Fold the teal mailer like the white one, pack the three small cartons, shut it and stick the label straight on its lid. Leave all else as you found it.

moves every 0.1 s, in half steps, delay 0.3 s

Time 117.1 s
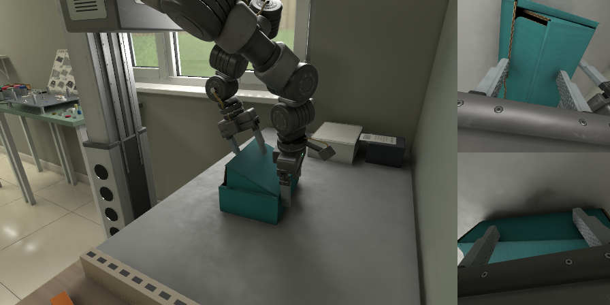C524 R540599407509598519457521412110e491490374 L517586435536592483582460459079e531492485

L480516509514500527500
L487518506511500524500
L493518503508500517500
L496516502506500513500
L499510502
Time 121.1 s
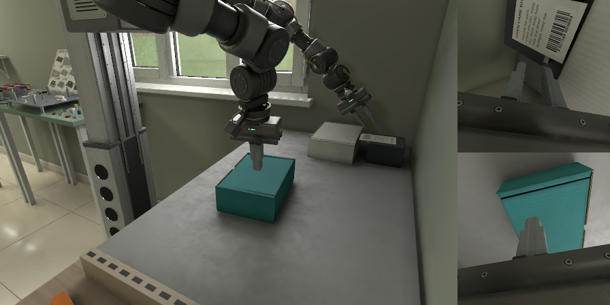C524 R516579401506599513409500542000e474487351 L633584495556577468434564539025e550490536

R500500500
L497498501
hold
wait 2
L501510498
L501520498
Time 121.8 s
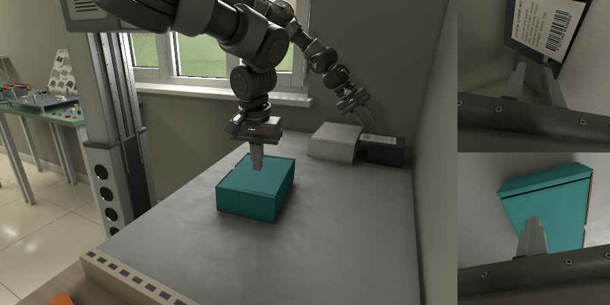C524 R516579401506599513409500542000e474487351 L633584495556577468434564539025e550489537

L502528497
L505528496
L502526497
L501518498
R500500500 L495508504
L488504509
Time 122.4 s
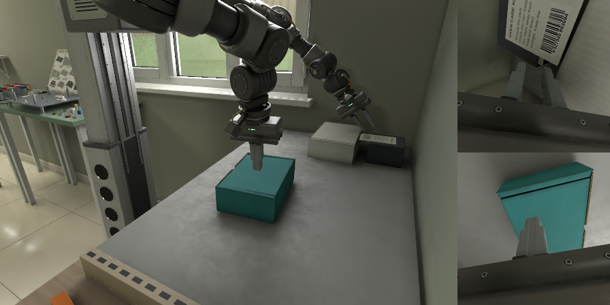C524 R516579401506599513409500542000e474487351 L633588494555577468434564539025e546496531

L482500514
L476500516
L473500516499500502500
L472500515
L475500513
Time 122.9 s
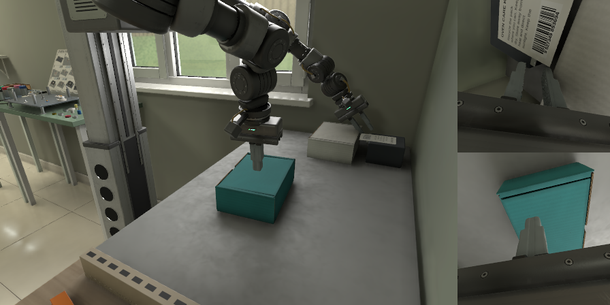C524 R516580400506599513409500542000e474487351 L632591495556577468434564539025e546497532

L481500507
L488494493
L487486475
L480484457
L472490447
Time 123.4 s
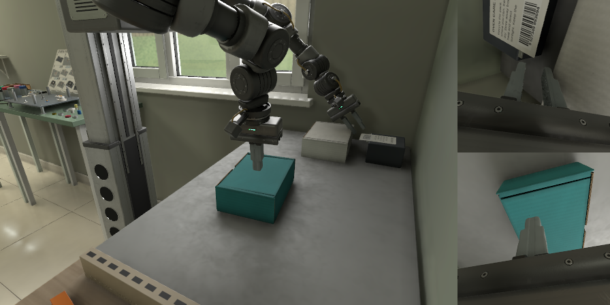C524 R516579401506599513409500542000e474487351 L626591499556577468434564538025e549492542

L471494452
L478496463
L488498481
L495500492
hold
